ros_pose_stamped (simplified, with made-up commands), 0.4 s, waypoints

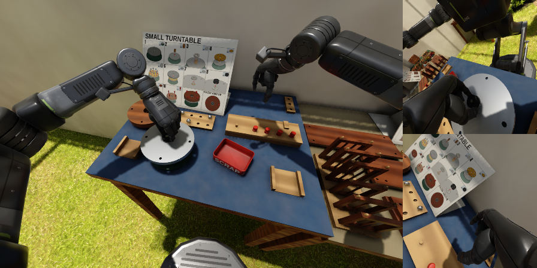R 641 -153 151, 0 0 -100, 96 29 0, 48, tips 15 4 125, 15 89 125, 7 44 74, -10 40 66, -22 39 59. L 459 157 91, 0 0 -100, 59 81 0, 13, tips 15 -28 124, 15 -67 125, 7 -44 71, -10 -40 63, -21 -39 57. Base. Head 6 40. Camera 158 8 464, 65 8 -76, 10 -100 -2
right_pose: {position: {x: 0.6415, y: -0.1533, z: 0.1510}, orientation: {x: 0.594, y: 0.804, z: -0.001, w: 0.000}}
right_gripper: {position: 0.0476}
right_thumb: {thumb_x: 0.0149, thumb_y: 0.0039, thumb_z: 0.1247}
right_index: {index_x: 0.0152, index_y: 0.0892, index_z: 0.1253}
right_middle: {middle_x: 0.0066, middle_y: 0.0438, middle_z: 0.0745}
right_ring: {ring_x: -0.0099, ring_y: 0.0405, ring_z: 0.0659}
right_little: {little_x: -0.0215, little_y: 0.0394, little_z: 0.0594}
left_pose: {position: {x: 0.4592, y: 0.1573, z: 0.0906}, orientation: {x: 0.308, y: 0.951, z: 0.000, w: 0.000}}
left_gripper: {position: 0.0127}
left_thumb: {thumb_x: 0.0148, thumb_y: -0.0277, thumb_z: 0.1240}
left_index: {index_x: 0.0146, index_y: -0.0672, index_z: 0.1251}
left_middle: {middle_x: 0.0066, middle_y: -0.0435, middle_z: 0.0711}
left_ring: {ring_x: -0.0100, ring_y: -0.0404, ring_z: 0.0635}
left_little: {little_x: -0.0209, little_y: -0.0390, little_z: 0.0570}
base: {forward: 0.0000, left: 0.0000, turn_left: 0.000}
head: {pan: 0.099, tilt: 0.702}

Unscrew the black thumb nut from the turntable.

right_pose: {position: {x: 0.6413, y: -0.1533, z: 0.1512}, orientation: {x: 0.594, y: 0.804, z: 0.000, w: 0.000}}
right_thumb: {thumb_x: 0.0152, thumb_y: 0.0045, thumb_z: 0.1246}
right_index: {index_x: 0.0153, index_y: 0.0891, index_z: 0.1252}
right_middle: {middle_x: 0.0066, middle_y: 0.0438, middle_z: 0.0746}
right_ring: {ring_x: -0.0099, ring_y: 0.0405, ring_z: 0.0660}
right_little: {little_x: -0.0213, little_y: 0.0394, little_z: 0.0591}
left_pose: {position: {x: 0.4582, y: 0.1579, z: 0.0904}, orientation: {x: 0.091, y: 0.996, z: 0.000, w: -0.001}}
left_gripper: {position: 0.0000}
left_thumb: {thumb_x: 0.0189, thumb_y: -0.0612, thumb_z: 0.1105}
left_index: {index_x: 0.0207, index_y: -0.0343, index_z: 0.1110}
left_middle: {middle_x: 0.0067, middle_y: -0.0436, middle_z: 0.0662}
left_ring: {ring_x: -0.0099, ring_y: -0.0404, ring_z: 0.0586}
left_little: {little_x: -0.0207, little_y: -0.0395, little_z: 0.0533}
base: {forward: 0.0000, left: 0.0001, turn_left: 0.000}
